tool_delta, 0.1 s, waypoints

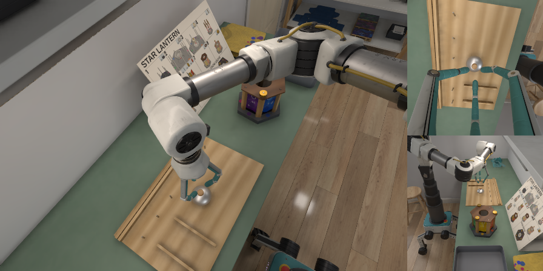R -63 588 199, 1 100 0, 57 -1 -82, 34, tips 0 -23 199, 20 11 199, -20 12 200. Base. Camera 706, -7 85 52, 100 8 0

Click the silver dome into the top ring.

R500500541500499500499t500501500i500500500m500500500 B500500500
